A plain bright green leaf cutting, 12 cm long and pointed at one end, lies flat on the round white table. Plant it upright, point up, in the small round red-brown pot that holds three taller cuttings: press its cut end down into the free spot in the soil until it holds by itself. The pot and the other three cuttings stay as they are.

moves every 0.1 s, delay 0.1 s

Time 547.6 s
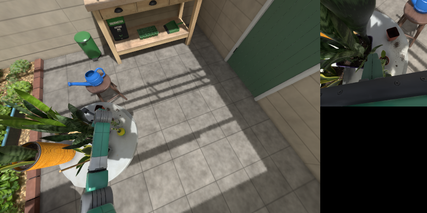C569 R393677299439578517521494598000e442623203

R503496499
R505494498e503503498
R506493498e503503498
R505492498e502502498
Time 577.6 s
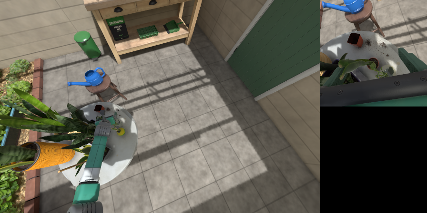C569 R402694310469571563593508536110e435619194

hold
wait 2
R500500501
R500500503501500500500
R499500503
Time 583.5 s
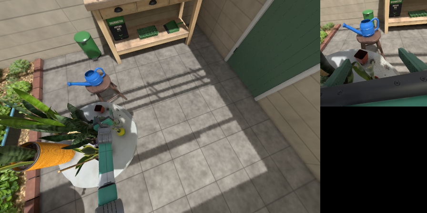C569 R396687312460541582587490548110e452632190

R499502505
R498502504
R498503503
R498502503
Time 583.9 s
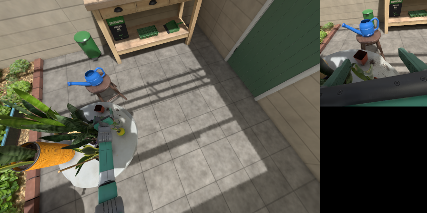C569 R396688313460541582587490548110e452632192

R499502502
R500503501
hold
hold
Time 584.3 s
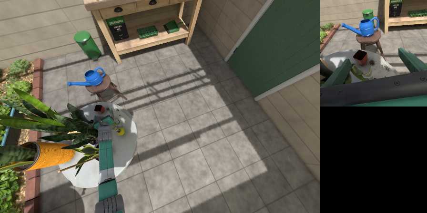C569 R395689314460541582587490548110e452632194

hold
hold
hold
hold
hold
hold
hold
R500501500
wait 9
R500501500
hold
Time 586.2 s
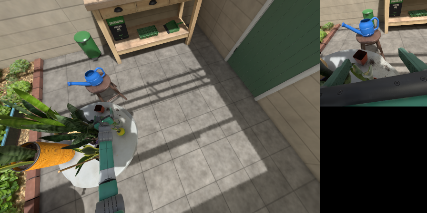C569 R395689314460541582587490548110e452632194

hold
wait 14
R500501500
hold
hold
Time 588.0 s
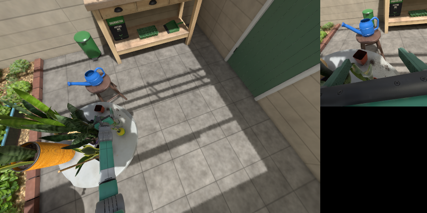C569 R395690314460541582587490548110e452632194

hold
hold
hold
hold
hold
hold
hold
R500501500
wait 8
R500501500
hold
hold
hold
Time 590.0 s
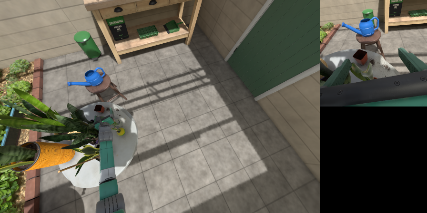C569 R395690314460541582587491548110e453632194

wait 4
R502500502501500500500
R504500504
R507500505501500501500
R507500506501501501500
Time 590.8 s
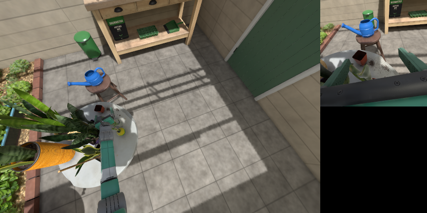C569 R396690315459540582587491548110e454632195

R507500506
R505500504501500500500
R504501502
R502501501500500500500
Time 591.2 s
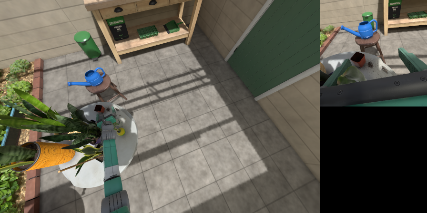C569 R398690317459538583588492547110e457634196

hold
hold
hold
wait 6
R501500500
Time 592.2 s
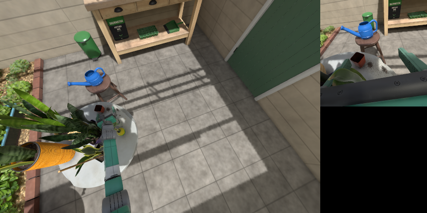C569 R398690317459538583588492547110e457634197

hold
R500500500
hold
hold
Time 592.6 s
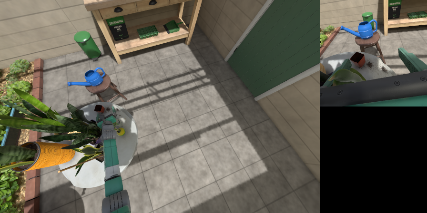C569 R399690317459538583588492547110e457634196

R500500500
R500499500
hold
R500499500
R500498499
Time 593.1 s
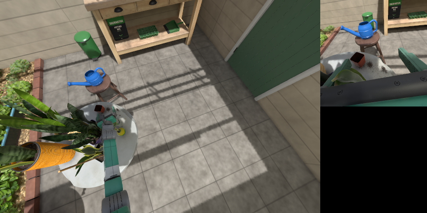C569 R399689317459538583588492547110e457634196

R500497498
R500497497
R502496495
R503494492
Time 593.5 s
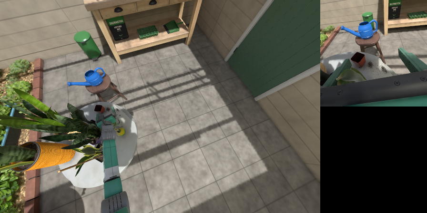C569 R399688317459538583588492547110e456634195

R504493488499500499500
R504491486497499499500
R504489486493498497500e495497481
R505489487490498496500e490494484
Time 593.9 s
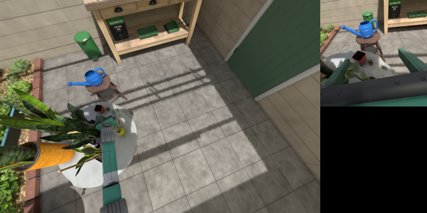C569 R400686313459539582588492547110e456634188

R505488488489498496500e486492487
R505489487489497496494
R505490487489496495500
R506492487489496495492
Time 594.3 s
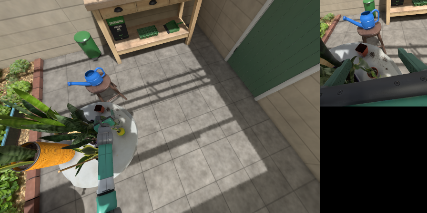C569 R402680306458554573585495552104e452631182

R506493486489495495500
R506494485489495495495
R505495487490496496500
R504496491492497497500
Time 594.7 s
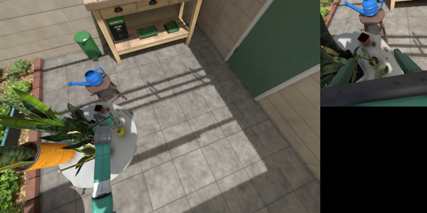C569 R405677300458567561581497558091e449629180

R502497494495497497500
R502497495496498498500
hold
R500500500499500500497
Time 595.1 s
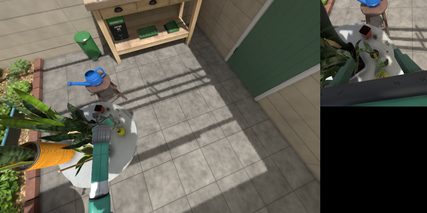C569 R406676297459574553579500562091e447628181

hold
R500500500
hold
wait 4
R499502501499498499489
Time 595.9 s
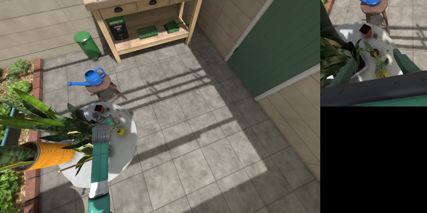C569 R406676297459574553579500562088e446628181

R498503502498497498471
R497505503497496497500e500501511
R495505503497495497490e499501513
R495506503497495497500e498499513
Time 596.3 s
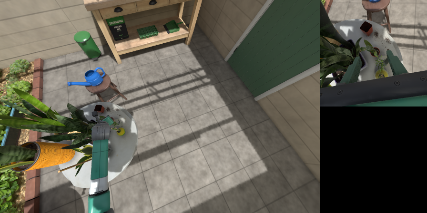C569 R405677297459577549576500565059e446628184

R494505502497496498495e496497511
R494506502497497498500e496497509
R495506502498498498500
R496505502
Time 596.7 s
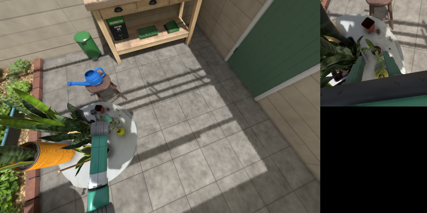C569 R403679299459580543572500569044e445627189

R497504501
R498503501
R499502502
hold
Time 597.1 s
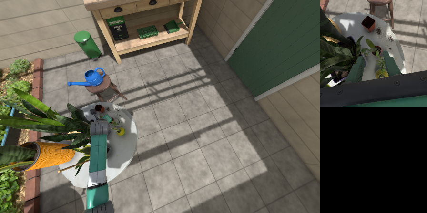C569 R402681299459581542572500570044e444627190

hold
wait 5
R499500501
R498500501
R497500502
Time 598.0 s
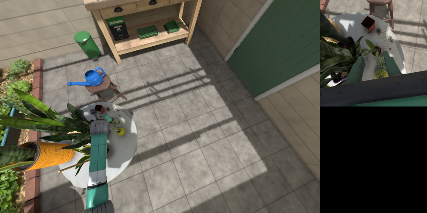C569 R402682300459581542572500570044e444626191

R498500502
R498499502
R499499502
R498499503
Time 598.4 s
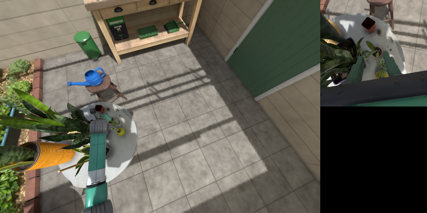C569 R401682300459581542572500570044e443626191

R499499504
R498498504
R498499503
R498499503
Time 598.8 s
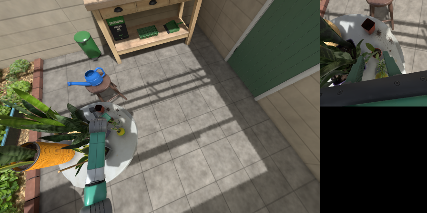C569 R400681302459581542572500570044e442625193

R500500502
R500500502
hold
hold
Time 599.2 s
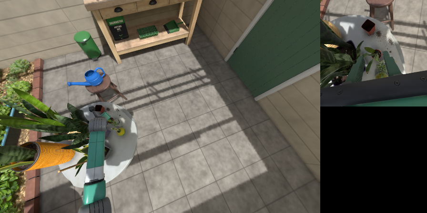C569 R400680303459581542572500570044e442624194

hold
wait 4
R500500501
R500500502
R500500503
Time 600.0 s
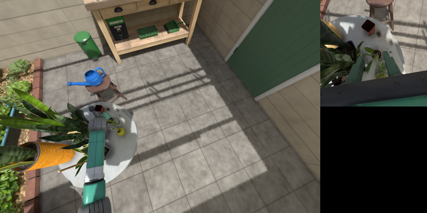C569 R399680303459581542572500570044e441624194

hold
R500500502
R500500502
R500500503
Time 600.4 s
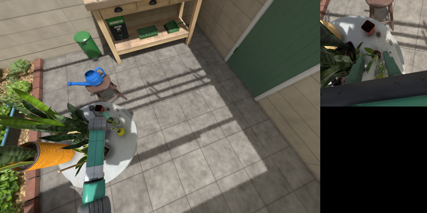C569 R399680304459581542572500570044e441624195

R500500502
hold
R500500501
hold
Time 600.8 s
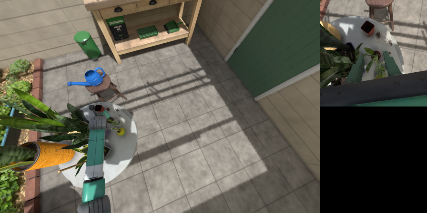C569 R399680305459581542572500570044e441624196

hold
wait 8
R500500501
hold
hold
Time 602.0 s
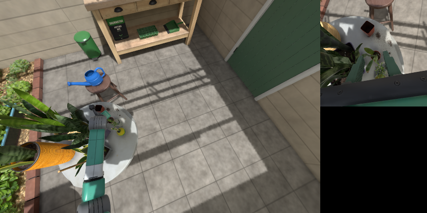C569 R399680305459581542572500570044e441623196

R500499500
hold
R500498499
R500498499
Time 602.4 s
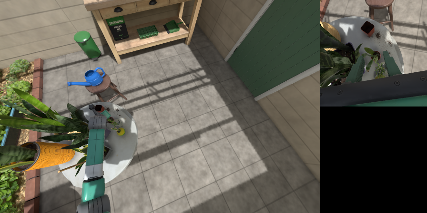C569 R399680305459581542572500570044e441623196

R500498499
hold
hold
hold
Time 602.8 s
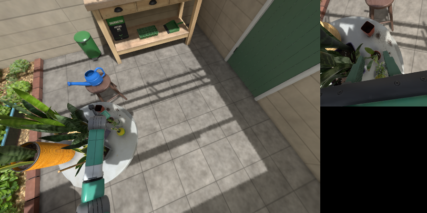C569 R399679305459581542572500570044e440623196

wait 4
R500498499
R501496499
R501496497e503503497
R502497495
R503498494
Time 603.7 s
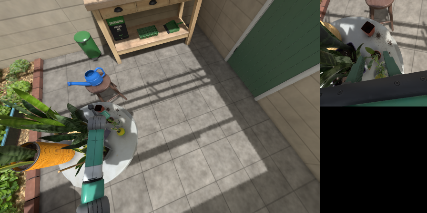C569 R400678304459581542572500570044e441624195

R503499494500499500497
R503501495499497501497
R504504496498496502500
R505505498498495502500
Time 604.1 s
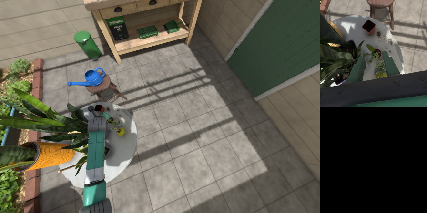C569 R401678302458581541570500571041e442625193

R505506498498495501500
R504505497498495501500
R503505497498495502500
R502505499
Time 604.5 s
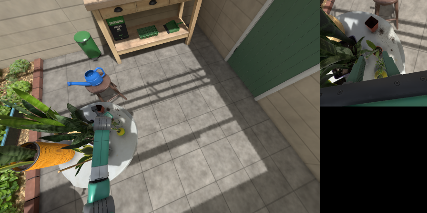C569 R403680301454581536566503575041e444626195

R501504500499498501500
R499503500
R499502501
hold
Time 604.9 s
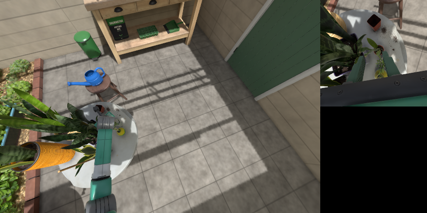C569 R403682300451581533562506578041e445627196

hold
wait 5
R499500499501501499500
R499500498501503499500
R498500497501504499500
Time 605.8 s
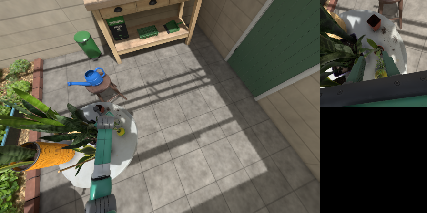C569 R403682301452581533563505578041e445627196

R497499498502505499503
R497499499502505498500
R499499499502506498500e501501492
R500500500502505498500
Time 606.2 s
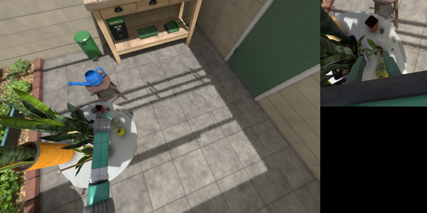C569 R402682300455581538567503574044e444626192

R501501499502503499500
hold
R500500500500501500500
hold
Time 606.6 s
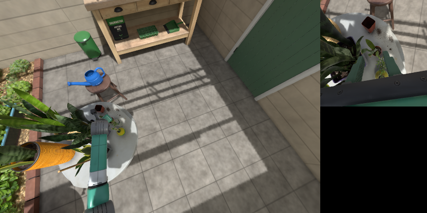C569 R402682299459581542571500570044e445627190

hold
hold
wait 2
R499500501
R498500501
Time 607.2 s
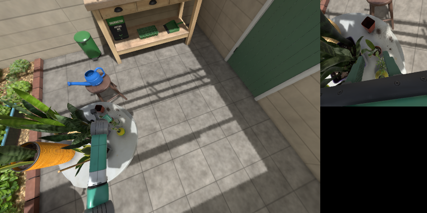C569 R402682300459581542572500570044e444627190

R497500502
hold
R498499502
R498499503
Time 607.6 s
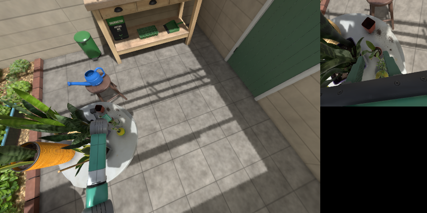C569 R401682300459581542572500570044e444626191

R498498504
R499498503
R499499503
R498500503
